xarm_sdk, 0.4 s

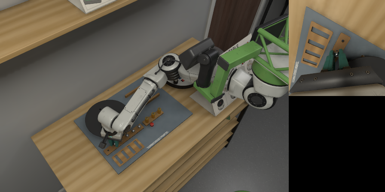R 637 494 40, 0 0 -100, 68 74 0, 17. Base. Camera 53 665 1120, 55 -32 -77, -52 -85 -1
arm.set_servo_cartesian([636.9, 493.7, 40.0, 179.9, 0.0, 137.4])
arm.set_gripper_position(152)
base.move(0.0, 0.0, 0.0)

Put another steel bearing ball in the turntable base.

arm.set_servo_cartesian([673.2, 431.9, 71.1, 180.0, 0.0, 137.4])
arm.set_gripper_position(0)
base.move(-0.1, -0.2, 0.0)
